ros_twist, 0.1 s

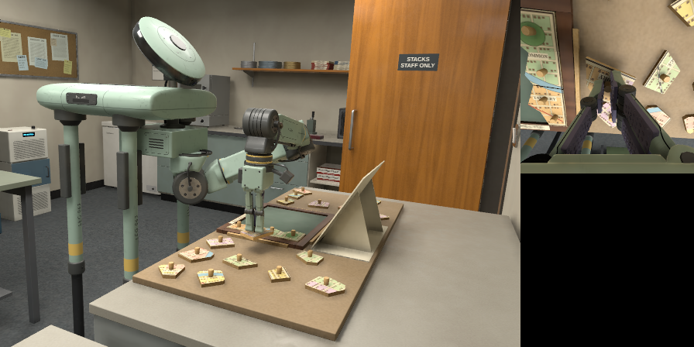R 552 -205 82, 0 0 -100, 8 -100 0, 8. Base. Camera 950 -1096 403, -40 90 -20, 91 41 4

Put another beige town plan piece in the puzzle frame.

twist: {linear: {x: -0.050, y: 0.070, z: 0.024}, angular: {x: 0.06, y: -0.04, z: -1.21}}
gripper: {position: 0.000}
cmd_vel: {linear: {x: 0.000, y: 0.000}, angular: {z: 0.00}}
